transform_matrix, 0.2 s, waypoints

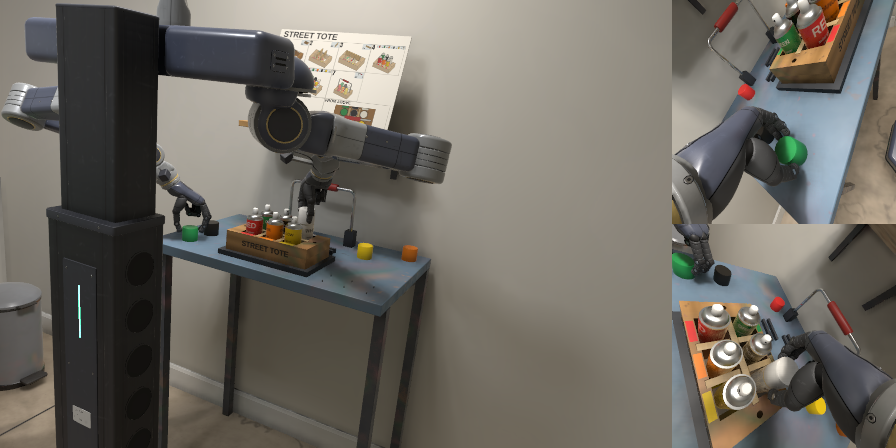R 473 -82 129, 1 1 -100, 76 65 1, 46, tips 15 13 124, 24 74 125, 6 75 124, -10 43 56, -22 42 51. L 395 254 37, 0 0 -100, -77 64 0, 46, tips 15 -16 124, 24 -76 126, 6 -77 125, -10 -40 66, -22 -39 60. Base. Camera -727 -706 460, 88 39 -25, 43 -90 11
right matrix: -0.650 0.760 0.007 0.473 0.760 0.650 0.008 -0.082 0.001 0.011 -1.000 0.129; gripper: 0.046; thumb: 0.015 0.013 0.124; index: 0.024 0.074 0.125; middle: 0.006 0.075 0.124; ring: -0.010 0.043 0.056; little: -0.022 0.042 0.051
left matrix: -0.636 -0.771 -0.001 0.395 -0.771 0.636 -0.003 0.254 0.003 -0.001 -1.000 0.037; gripper: 0.046; thumb: 0.015 -0.016 0.124; index: 0.024 -0.076 0.126; middle: 0.006 -0.077 0.125; ring: -0.010 -0.040 0.066; little: -0.022 -0.039 0.060
base: 0.000 0.000 0.000

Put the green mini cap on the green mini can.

right matrix: -0.650 0.760 0.004 0.473 0.760 0.650 0.007 -0.082 0.003 0.008 -1.000 0.133; gripper: 0.059; thumb: 0.015 0.009 0.124; index: 0.024 0.083 0.125; middle: 0.006 0.083 0.125; ring: -0.010 0.042 0.061; little: -0.022 0.041 0.055
left matrix: -0.636 -0.771 0.000 0.394 -0.771 0.636 -0.003 0.254 0.002 -0.002 -1.000 0.037; gripper: 0.038; thumb: 0.015 -0.020 0.124; index: 0.024 -0.070 0.126; middle: 0.006 -0.072 0.125; little: -0.021 -0.040 0.059
